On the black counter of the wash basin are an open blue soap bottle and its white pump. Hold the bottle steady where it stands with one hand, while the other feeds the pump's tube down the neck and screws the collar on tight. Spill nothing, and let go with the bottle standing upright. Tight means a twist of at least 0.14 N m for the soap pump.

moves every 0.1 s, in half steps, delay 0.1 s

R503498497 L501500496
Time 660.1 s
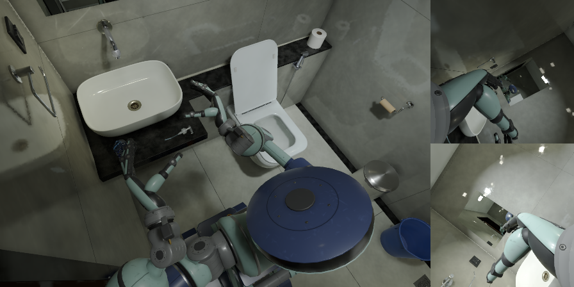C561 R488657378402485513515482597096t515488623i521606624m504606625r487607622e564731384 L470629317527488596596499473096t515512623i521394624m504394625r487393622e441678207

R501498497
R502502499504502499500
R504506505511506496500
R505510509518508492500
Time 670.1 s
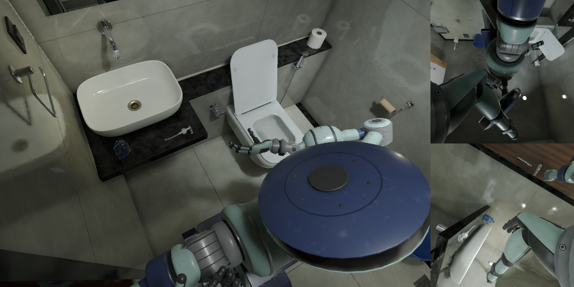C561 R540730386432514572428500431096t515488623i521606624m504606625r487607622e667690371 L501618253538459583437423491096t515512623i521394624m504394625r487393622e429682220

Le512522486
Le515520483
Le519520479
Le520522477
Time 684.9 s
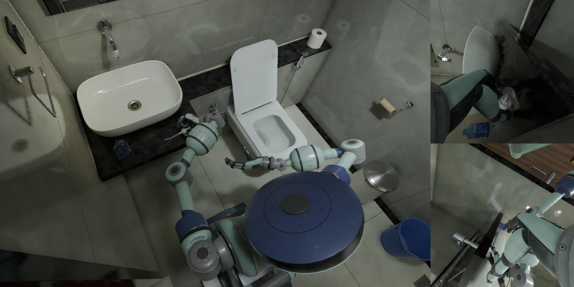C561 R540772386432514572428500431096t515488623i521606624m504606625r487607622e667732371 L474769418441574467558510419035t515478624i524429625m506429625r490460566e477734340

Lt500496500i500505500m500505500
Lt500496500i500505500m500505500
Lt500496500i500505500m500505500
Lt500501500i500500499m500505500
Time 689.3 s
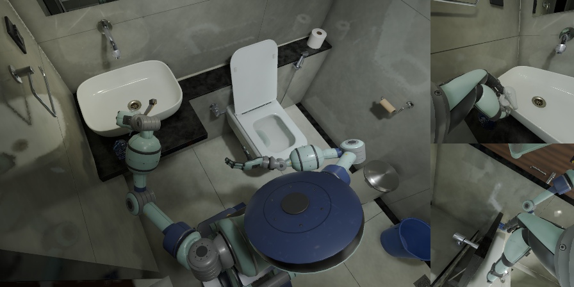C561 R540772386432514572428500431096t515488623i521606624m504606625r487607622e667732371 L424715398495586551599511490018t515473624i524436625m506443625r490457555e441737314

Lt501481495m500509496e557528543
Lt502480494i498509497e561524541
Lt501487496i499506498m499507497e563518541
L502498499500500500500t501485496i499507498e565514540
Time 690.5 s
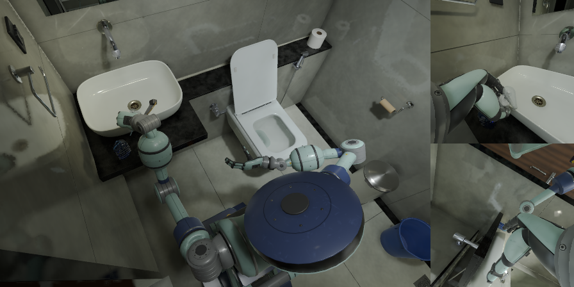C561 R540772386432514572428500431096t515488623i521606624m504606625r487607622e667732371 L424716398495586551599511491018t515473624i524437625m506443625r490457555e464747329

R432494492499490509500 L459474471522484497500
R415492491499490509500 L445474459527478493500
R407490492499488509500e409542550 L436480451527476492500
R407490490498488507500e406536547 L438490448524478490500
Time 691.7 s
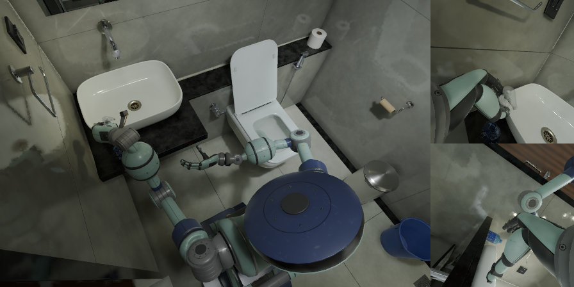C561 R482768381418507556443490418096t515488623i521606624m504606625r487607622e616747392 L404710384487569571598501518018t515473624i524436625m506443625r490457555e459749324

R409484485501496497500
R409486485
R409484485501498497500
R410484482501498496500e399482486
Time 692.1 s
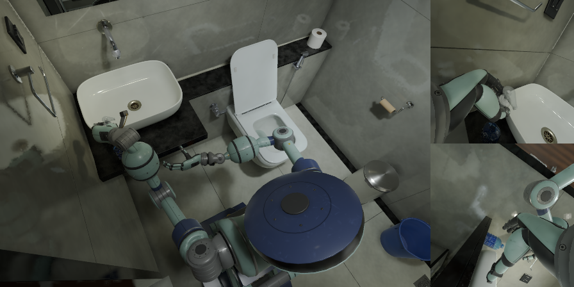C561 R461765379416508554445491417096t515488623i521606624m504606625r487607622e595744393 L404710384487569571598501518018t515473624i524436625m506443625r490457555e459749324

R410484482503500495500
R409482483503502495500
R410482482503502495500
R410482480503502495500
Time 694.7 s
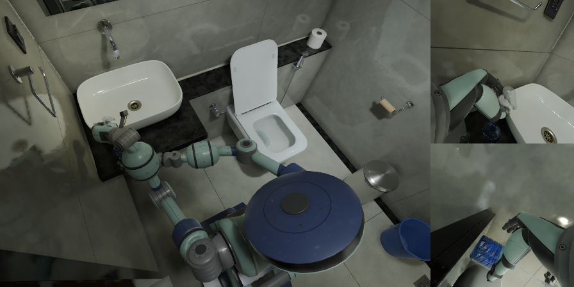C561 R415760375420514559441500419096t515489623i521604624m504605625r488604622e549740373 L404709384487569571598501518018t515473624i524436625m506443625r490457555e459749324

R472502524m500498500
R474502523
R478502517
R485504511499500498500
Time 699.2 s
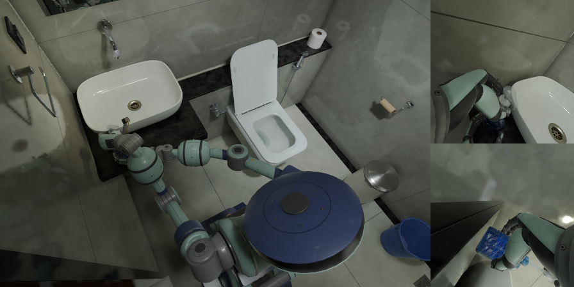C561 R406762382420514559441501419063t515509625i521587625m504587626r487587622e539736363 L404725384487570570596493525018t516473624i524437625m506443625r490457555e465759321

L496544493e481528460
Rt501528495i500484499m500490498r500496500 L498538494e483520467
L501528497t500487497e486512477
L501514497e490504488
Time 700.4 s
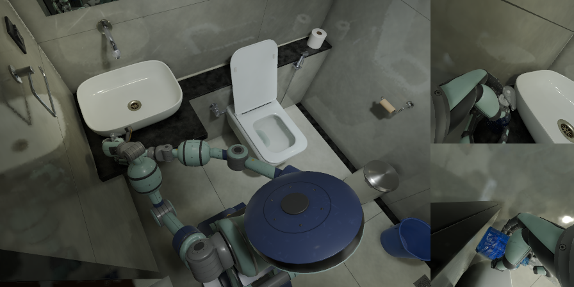C561 R406762382420514559441500419063t515509624i521587625m504587625r487587622e539736363 L404737383487570570596493525019t514471624i524435625m507439625r490457555e460767310

Lm501496499
L501498497m501496499
Lm500496499
hold
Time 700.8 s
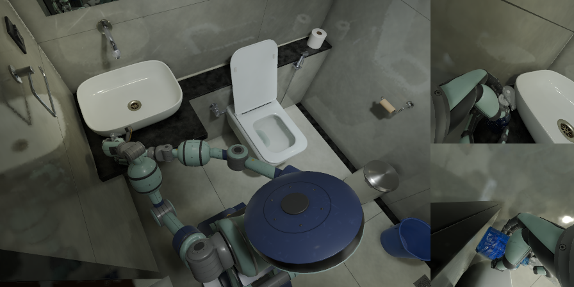C561 R406762382420514559441501419063t515509624i521587625m504587625r487587622e539736363 L404737383487570570596492525021t514471624i524435625m508434624r490457555e460767310

Lm500493501
Lm500492502
Lm500493501
Lm500495500
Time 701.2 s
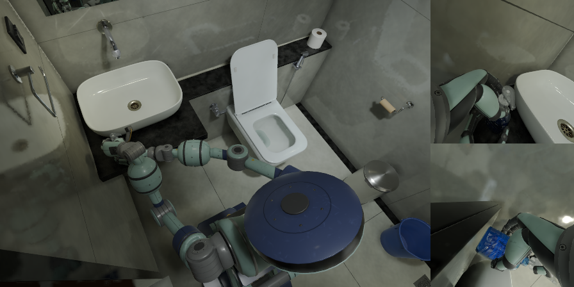C561 R406762382420514559441501419063t515509624i521587625m504587625r487587622e539736363 L404737383487570570596493525025t514471624i524435625m508428625r490457555e460767310

Lm500497500
L502500499502498499500
L503504501501496497500e496494501
L503508501501496496500e491494497
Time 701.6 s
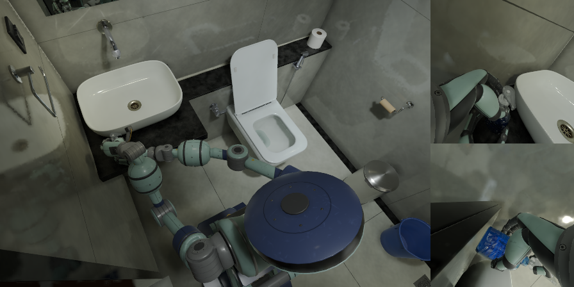C561 R406762382420514559441501419063t515509624i521587625m504587625r487587622e539736363 L404738384487570570596492526027t514471624i524435625m508423625r490457555e460767310

L502512499e489498493
L501514497e493504492
L501514496e498504494
L501512497
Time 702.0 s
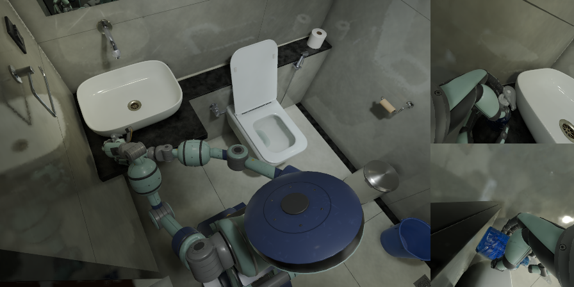C561 R406762382420514559441501419063t515509624i521587625m504587625r487587622e539736363 L404741384487570570596490528027t514471624i524435625m508423625r490457555e458767308

L502510499
L501508497
hold
hold
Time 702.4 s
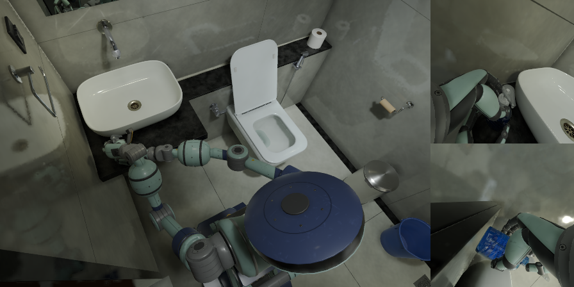C561 R406762382420514559441501419063t515509624i521587625m504587625r487587622e539736363 L404742384487570571596490527027t516471623i524435625m508423625r490457555e459769307

L502498499
L502490499
L503488501
L504490501
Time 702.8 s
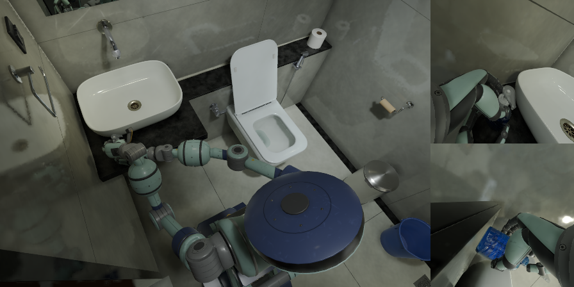C561 R406762382420514558441501419063t515509624i521587625m504587625r487587622e539736363 L404741384487570570596490527027t514471623i524435625m508423625r490457555e458768307

L504496499
L501500497
L501504497
L501506497
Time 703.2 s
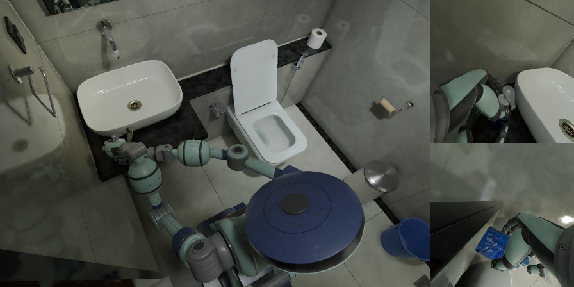C561 R406762382420514559441500419063t515509624i521587625m504587625r487587622e539736363 L405741384487570570596490527027t514470623i524435625m508423625r490457555e458768308

L501508497
L501508497
hold
L501500497
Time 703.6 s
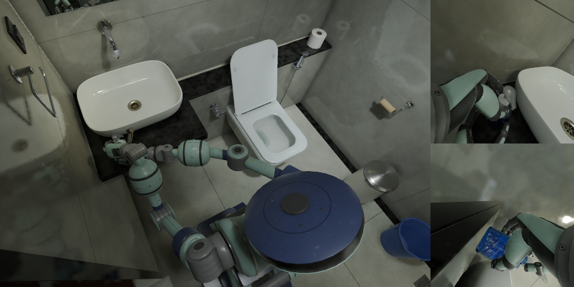C561 R406762382420514559441501419063t515509624i521587625m504587625r487587622e539736363 L405743384487570570596490527027t514471623i524435625m508423625r490457555e459769307

hold
hold
L501500496509502503500
L501502496515506508500
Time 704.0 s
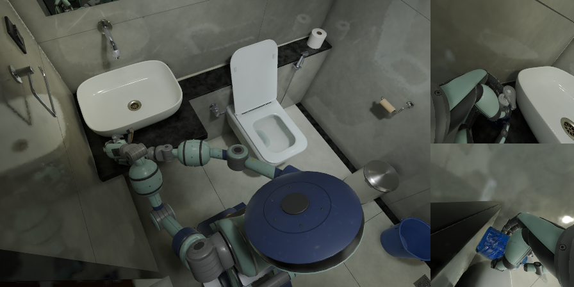C561 R406762382420514559441501419063t515509624i521587625m504587625r487587622e539736363 L405743384487569571596490527027t514471623i524435625m508423625r490457555e459769307

L500502494512518505500
L496500495504530501500
L494498495500538500500
L494496495500542500500
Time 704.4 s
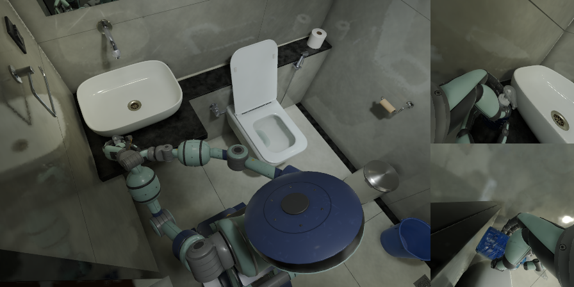C561 R406762382420514559441500419063t515509624i521587625m504587625r487587622e539736363 L405744384498564577599491510027t515471624i524435625m508423625r490457555e459773301

L496496495502544499500e466486477
L496496495502544499500
L494498495500540500500
L495496497501536502500
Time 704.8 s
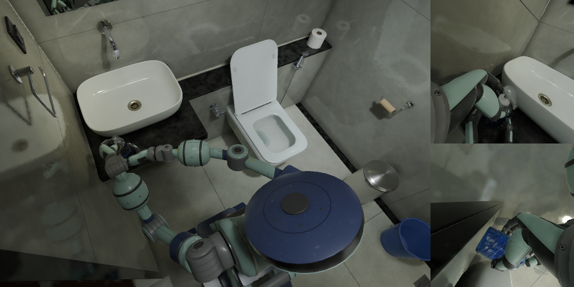C561 R406762382420514559441501419063t515509624i521587625m504587626r487587622e539736363 L404744384523564573597491478027t515471624i524435625m508422625r490457555e452771295

L497496497501526502500
L499496496500516500500
L501496496502508499500
L501496496
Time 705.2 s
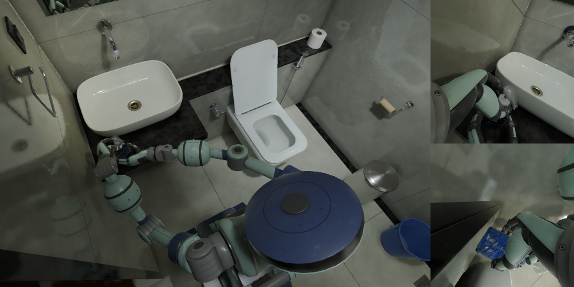C561 R406762382420514559441501419063t515509624i521587625m504587626r487587622e539736363 L404744384534564569592491462027t515471624i524435625m508422625r490457555e448769293

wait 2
L501496496t501495499i499505499
Lt501500500i500501500
L500494494500502500500t500501500i500499500m500499500
hold
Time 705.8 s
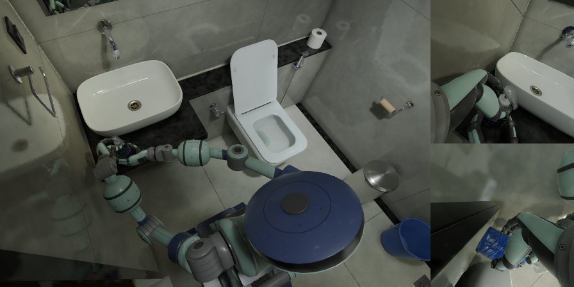C561 R406762382420514559441501419063t515509624i521587625m504587626r487587622e539736363 L404744383535564569592491461029t515472624i524434625m508422625r490457555e448769293

L500494494500500500500t500501500i500499500m500498500
L501496496498498501500m500498500
L503496497492490507500t500505500i500495500m500495500r500500501
L508498498488482514500t500511500i500488499m499492500r500502505
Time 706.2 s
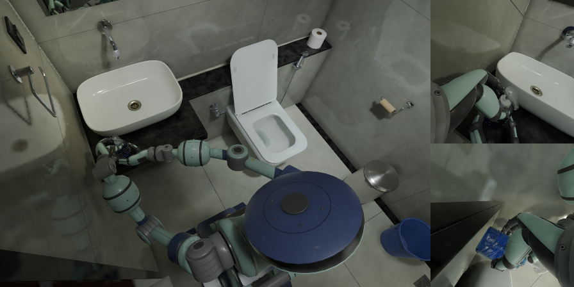C561 R406762382420514559441501419063t515509624i521587625m504587626r487587622e539736363 L404743383534565568592492462033t515474624i524432625m508420625r490457555e448768293

L504498499485476517500m499495500r500503506
L499498503484478516500t500507500i500494500r500502507
L498496501490486509500m499501500r500501505
Lm500502500r500500504
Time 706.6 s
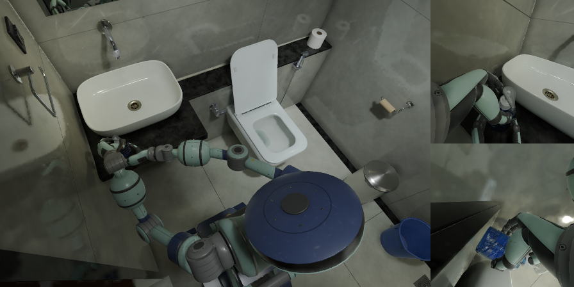C561 R406762382420514559441500419063t515509624i521587625m504587626r487587622e539736363 L403743383515575564597499478052t515485624i524420625m507414625r490460563e448767295

Lm500503500
Lm500503500
Lt500499500i500502500m500501500
Lt500496500i500505500m500504500
Lm500505500
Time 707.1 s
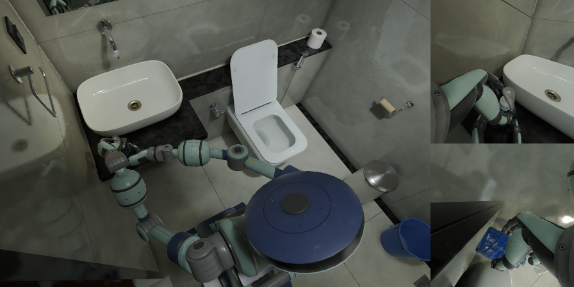C561 R406762382420514559441501419063t515509624i521587625m504587626r487587622e539736363 L403743383514576564598500479050t515485624i524422625m506417625r490460566e448767295

Lt500496500i500505500
Lt500497500i500505500m500505500
Lt500497500i500505500m500505500
Lt500497500i500505500m500505500
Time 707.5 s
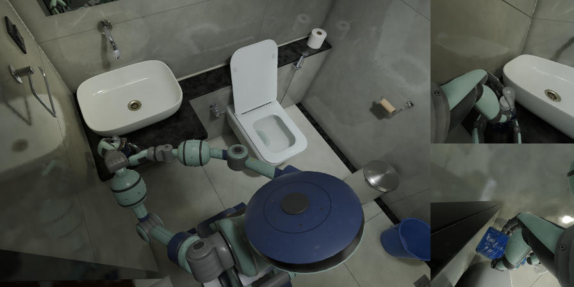C561 R406762382420514559441501419063t515509624i521587625m504587626r487587622e539736363 L403744383514576564598500479039t515480624i524428625m506424625r490460566e448767295

Lt500497500i500505500m500505500
Lt500497500i500505500m500505500
Lt500496500i500505500m500505500
Lt500501500i500505500m500505500
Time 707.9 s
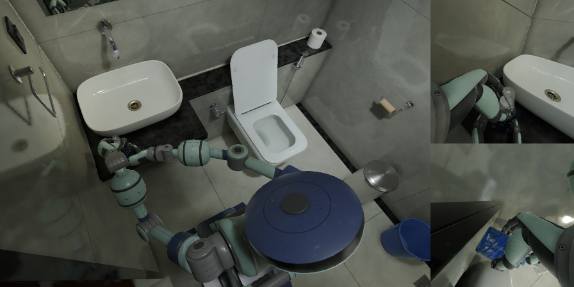C561 R406762382420514559441501419063t515509624i521587625m504587626r487587622e539736363 L403744383514576564598500479030t515477624i524435625m506430625r490460566e448767295

Li500505500m500505500
Li499500500m500505500
Lm500505500
Lm500505500
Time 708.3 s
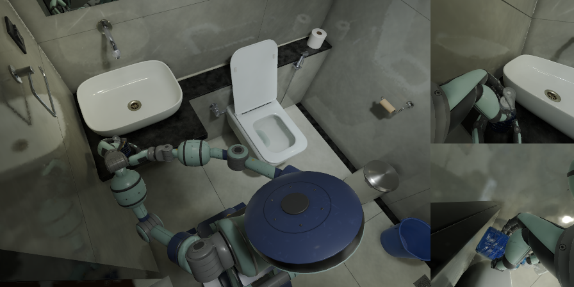C561 R406762382420514559441500419063t515509624i521587625m504587626r487587622e539736363 L403743383514576564598500479028t515479624i524437626m507436625r490460566e448767295

Lm500506500
Lm500506499
Lm499507499
Lm499508499
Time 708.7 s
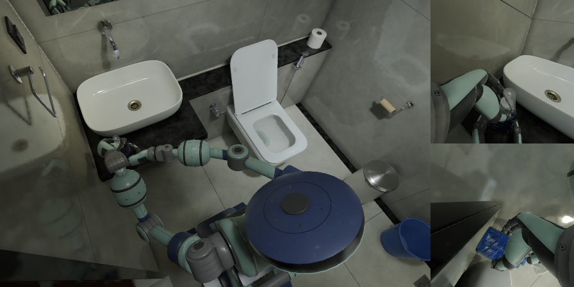C561 R406762382420514559441500419063t515509624i521587625m504587626r487587622e539736363 L403743383514576564598500479027t515479624i523436626m507438626r490460566e447767295

hold
Lm500509498
L504504501m500510498
Lt500497500i500501500m499505498
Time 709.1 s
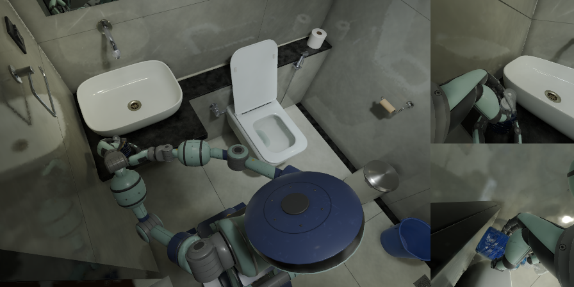C561 R406762382420514559441500419063t515509624i521587625m504586626r487586622e539736363 L403743383513575564598501479027t515480624i523436626m507440627r490460566e447767295

Lt501489499i500504499m498508496r500500499
Lt502481496i499508497m498511494r500500497
Lt502478495i499509497m499515493
L504506499500502500500m499515493r500500497
